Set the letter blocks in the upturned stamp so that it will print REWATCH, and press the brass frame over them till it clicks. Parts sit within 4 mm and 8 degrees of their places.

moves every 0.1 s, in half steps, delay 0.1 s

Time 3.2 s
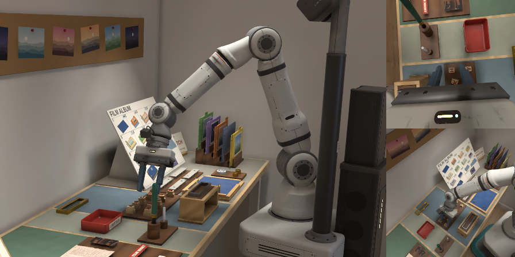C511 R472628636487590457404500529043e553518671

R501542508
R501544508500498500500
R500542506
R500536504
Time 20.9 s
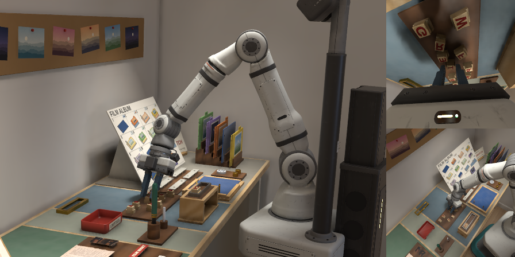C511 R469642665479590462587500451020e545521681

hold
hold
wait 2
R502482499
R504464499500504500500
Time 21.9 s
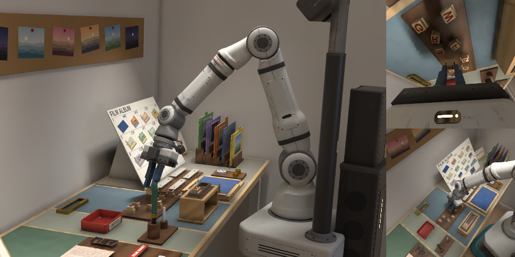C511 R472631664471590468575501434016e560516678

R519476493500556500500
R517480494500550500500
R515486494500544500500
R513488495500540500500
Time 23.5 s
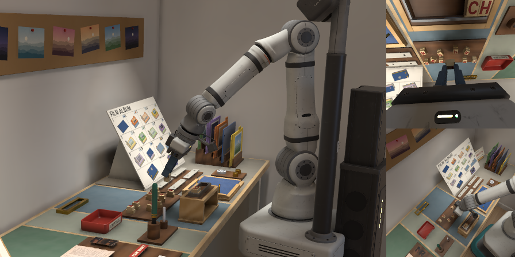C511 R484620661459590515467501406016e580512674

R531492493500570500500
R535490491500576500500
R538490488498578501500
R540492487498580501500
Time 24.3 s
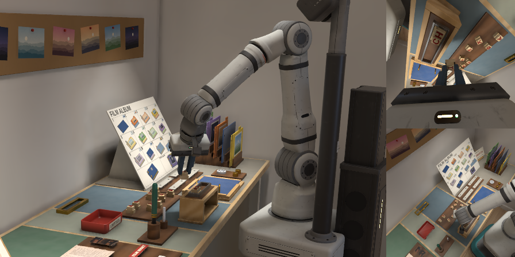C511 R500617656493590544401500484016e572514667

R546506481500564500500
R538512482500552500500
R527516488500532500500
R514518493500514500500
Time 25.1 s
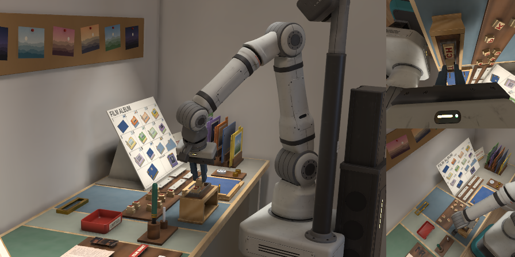C511 R510621652513590543404500529016e568515665

hold
R499502498498502501500
R499504496
R499506496498500501500
R499508496
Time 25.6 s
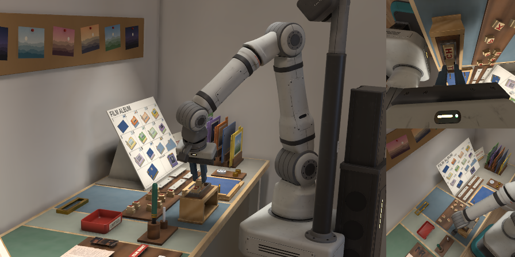C511 R510621651513590542404500530016e568515665

R499508498
R499510498
R499510498
R502510499
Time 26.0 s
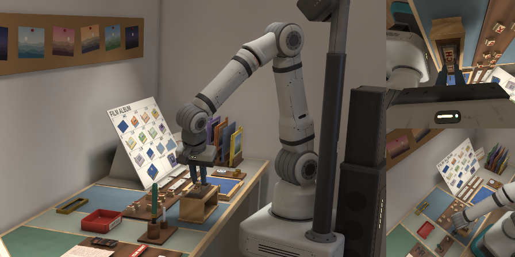C511 R510624651512590542404500529016e566515664

R499508498
R499508496
R497508493
R498506494
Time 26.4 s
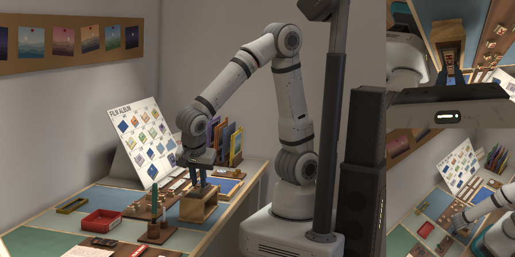C511 R509625650512590542404500529016e565515663

R499502496
R499502496500500500510
hold
hold
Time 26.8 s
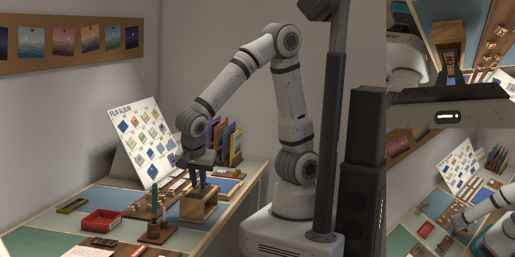C511 R509626649513590542404500529024e564516662

hold
hold
hold
R496484500496500501500
R487470499493500503500
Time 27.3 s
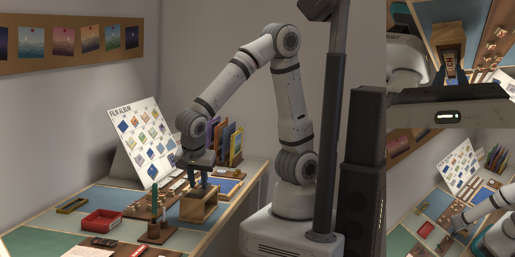C511 R509626649513590542404500529026e565515663

R456462497481500505500
R424468492467500510500
R399482487454500513500
R390496486444500517500
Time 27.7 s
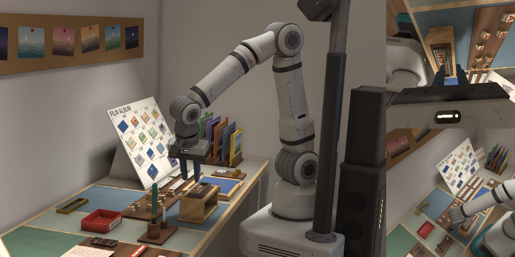C511 R498619648508596526404500529026e565515667

R387512484439500519500
R389520484439500521500
R394528484443500519500
R401536488448500520500
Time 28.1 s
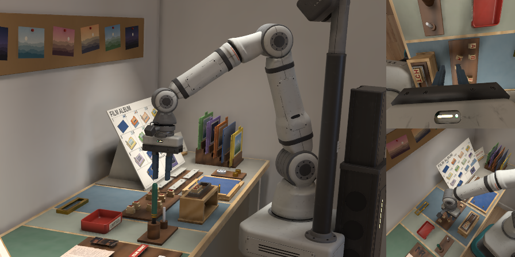C511 R476621644496599484404501529026e555517670

R420548491457500516500
R438550493468500512500
R464544494481500507500
R485532495491500504500
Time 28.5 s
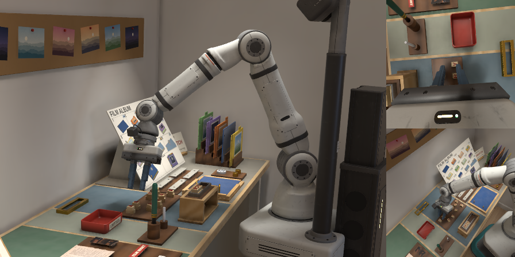C511 R460630643487590458404500529026e541523673

R499516498
hold
R500502500
hold
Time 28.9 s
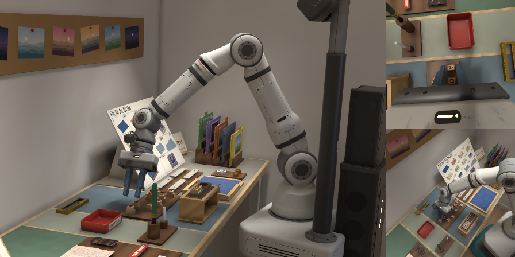C511 R459634642486589456404500529026e540524673

hold
hold
R500512500
R500524500
R500532500
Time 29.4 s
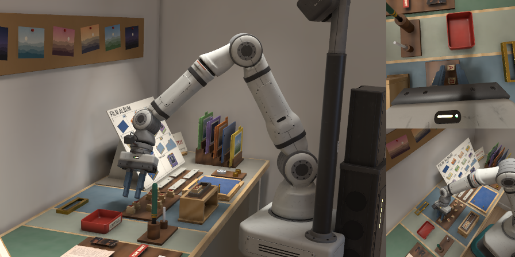C511 R459636642486589456404500529026e538525673

R500530500
R500522500
R500514500
R500506500
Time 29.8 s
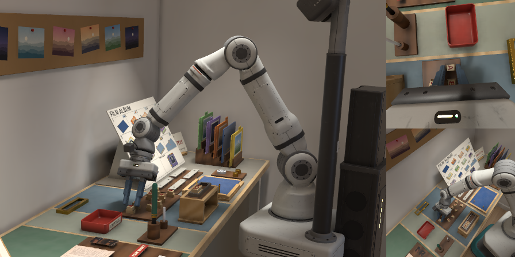C511 R459641642486589456404500529026e535526673

hold
hold
R500500500500500500481
hold
hold
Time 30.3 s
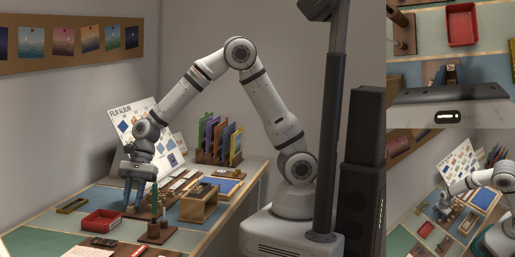C511 R459641642486589456404500529026e535526673

hold
hold
hold
R502482499
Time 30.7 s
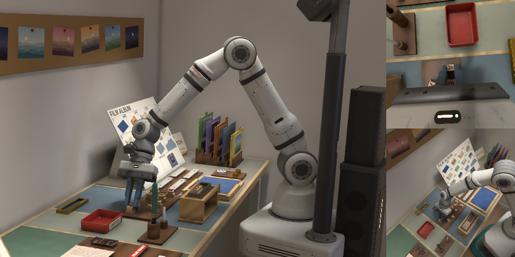C511 R459641642486589456404500529016e535526673

R504464500
R521436505
R542418510
R567412513
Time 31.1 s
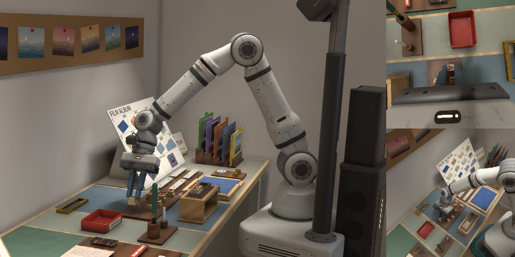C511 R463630643486589456404499529016e545521674

R584420518
R595434520
R602442522
R606454522
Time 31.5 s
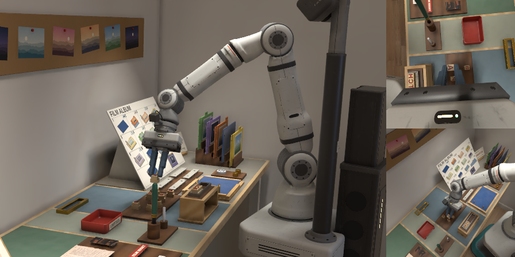C511 R482615647486589456404499529016e569514675

R611466523
R611488523
R605510523
R577534518
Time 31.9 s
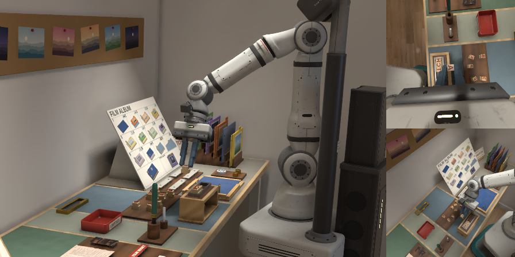C511 R504612652486588456404499529016e592512675

R549548512
R523546504
R510530503
R503514501
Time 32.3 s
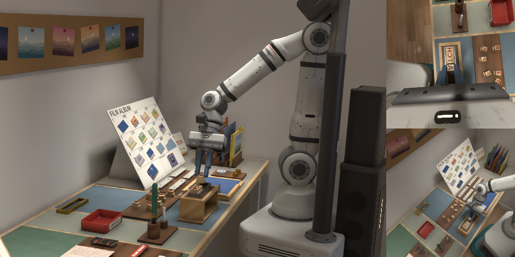C511 R511620654486589456404500529016e594513675

hold
hold
hold
R497502499
R497504499
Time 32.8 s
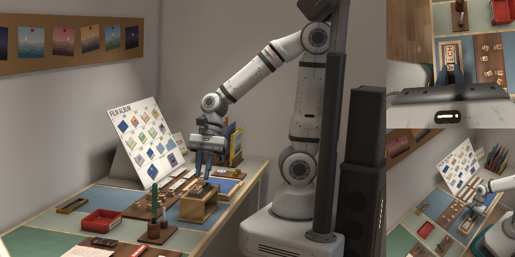C511 R511621654486589456404500529016e592512675

R499504496
R500504496
R499506498
R500510500
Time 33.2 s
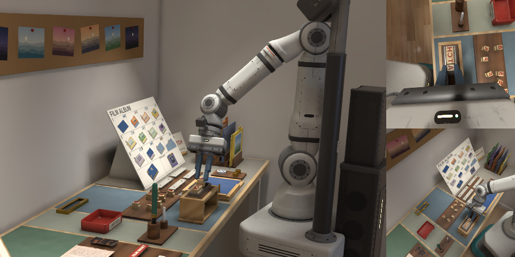C511 R510622653486589456404500529016e591512675

R500510500
R499510498
R499510498
R499508498
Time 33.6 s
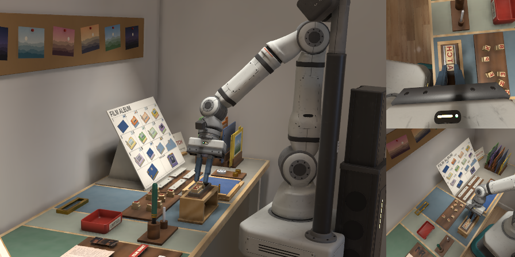C511 R510624653486589456404500529016e589512675

R499508496
R498506494
R498504494
hold
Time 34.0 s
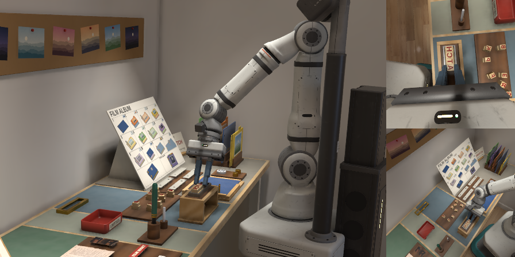C511 R510625652486589456404500529016e588512676

R499502498500500500510
hold
R499500498
hold
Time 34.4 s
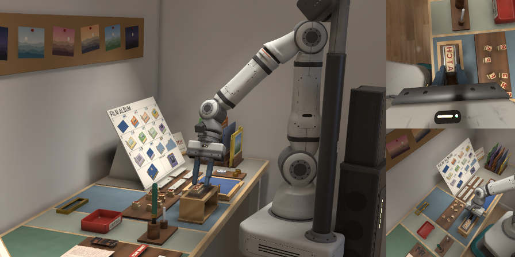C511 R510626652486589456404500529026e588512676

hold
R500500500
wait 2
R494490507502500499500
R485482518507500497500
R470484541525496493500
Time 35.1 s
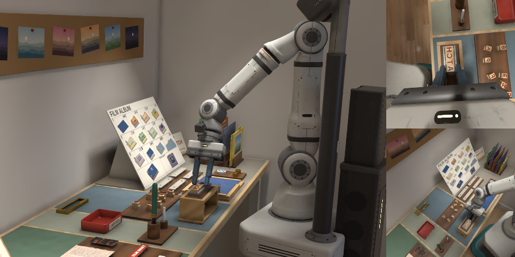C511 R509624653487589457404500529026e588512676

R455492564543494488500
R447502575554492484500
R448508579562492483500
R447516582569490485500
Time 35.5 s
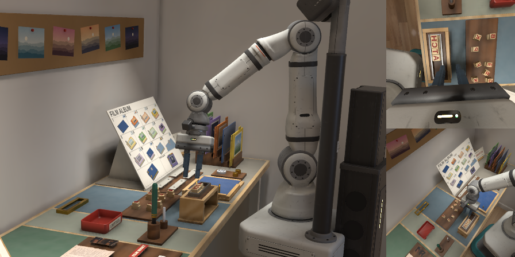C511 R501623666497599485403500524026e577513675

R445522582572490486500
R448532577566490488500
R454540566556492490500
R471540543536494493500
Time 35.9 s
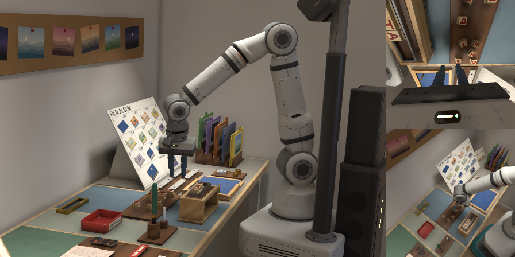C511 R490628682505595532402500517026e557517672

R486532520518496497500
R498518505
hold
hold
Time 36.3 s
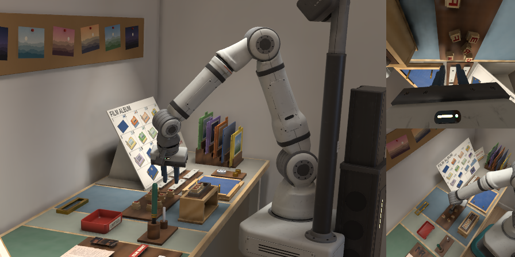C511 R487634686506590543401499515026e551519671

hold
R503512501500504500500
R503526501
R501532502500504500500
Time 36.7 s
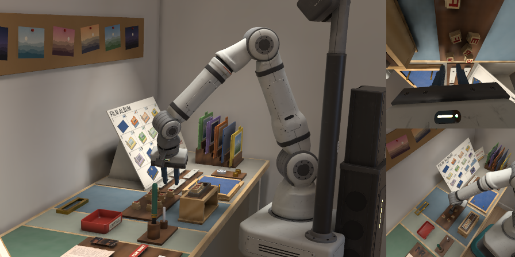C511 R487636686507590543401499517026e551519671

R500530500
R500522500
R500514500
R500506500
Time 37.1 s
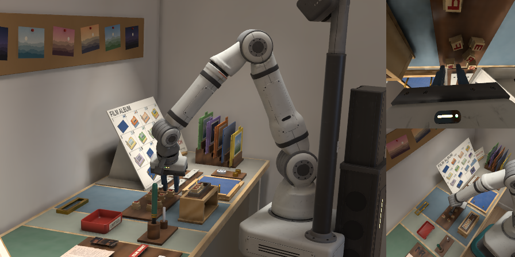C511 R487641686507590543402499518026e546521670

hold
hold
R500500500500500500481
hold
hold
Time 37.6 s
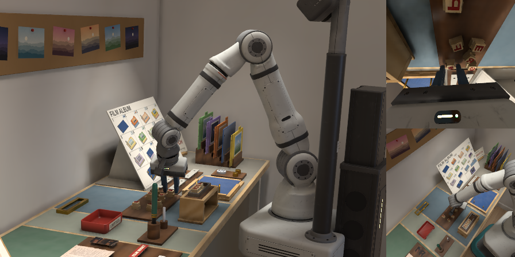C511 R487642686507590543402499518026e546521670

hold
hold
hold
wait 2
R500482500
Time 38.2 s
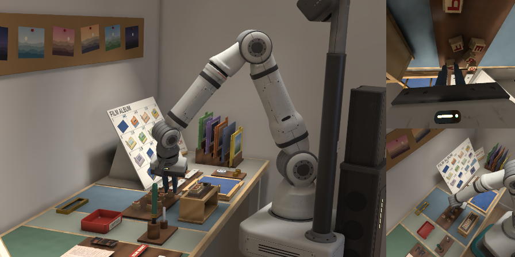C511 R487642686507590543402499518016e546521670

R503462497
R516432481500502500500
R532414465500504500500
R552414444500508500500
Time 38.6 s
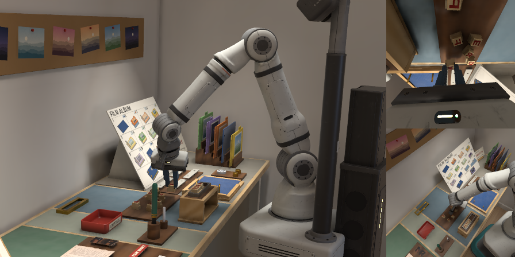C511 R488635685507590543402499518016e551519670

R566430431499510498500
R574450419499512498500
R575468416499512498500
R567490428499510498500
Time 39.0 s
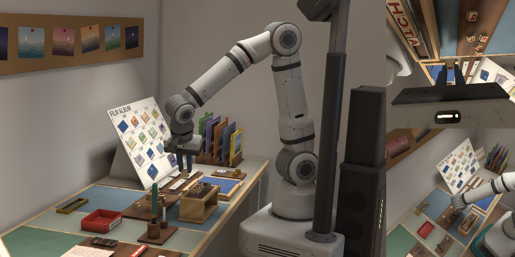C511 R502619669510590542403499525016e570514670

R554506444
R532518465
R515520484
R504514494500502500500
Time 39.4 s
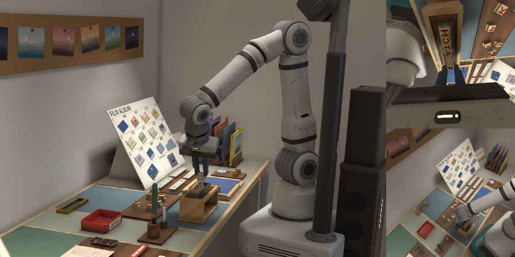C511 R512620659512590542404500528016e572514669

hold
hold
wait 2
R500502500
R499506498
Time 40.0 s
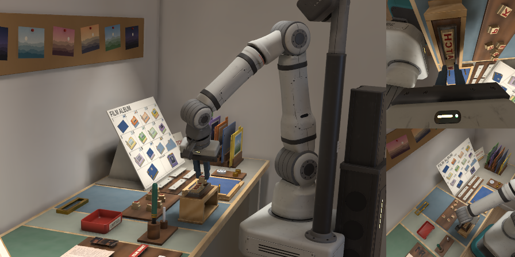C511 R512621659512590542404499529016e572514668

R499506496
R499506496
R499508498
R500510500
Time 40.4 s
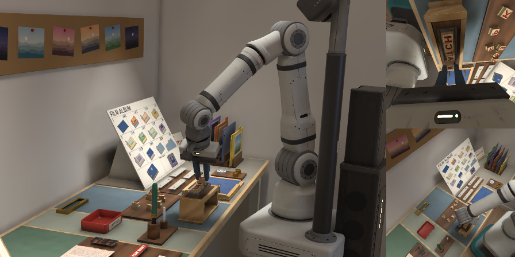C511 R512622658512590542404499529016e571514668

R500510500
R500508500
R499508498
R499508496
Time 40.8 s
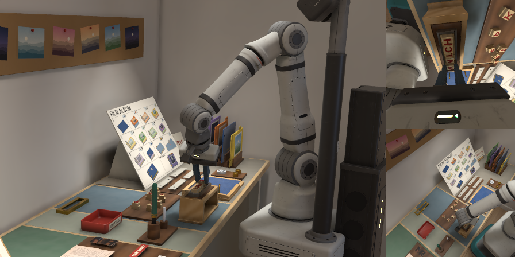C511 R512624658512590542404499529016e569514667

R498508494
R498506494
R499504496
R499502496498500501510
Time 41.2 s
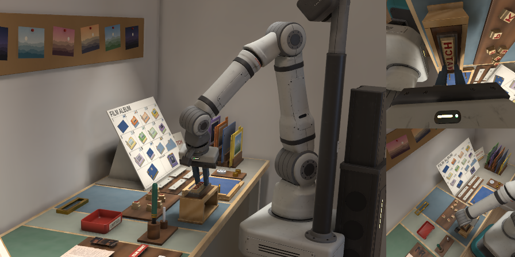C511 R512626657512590542404500529016e568514666

hold
hold
hold
hold
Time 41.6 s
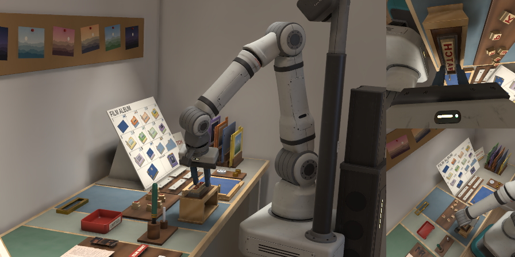C511 R511626657512590541404499529026e568514666

hold
R498486501
R491472505494500500500
R463464516481502505500
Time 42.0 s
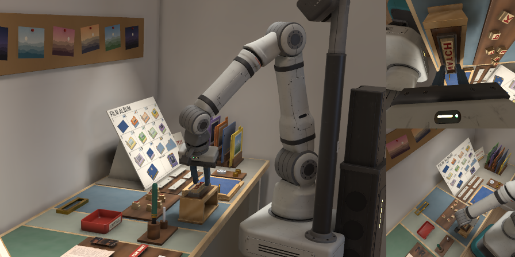C511 R511623657512591540404500529026e570514667

R434464529466504511500
R411480535451506516500
R405498538443506519500
R407512537444504521500
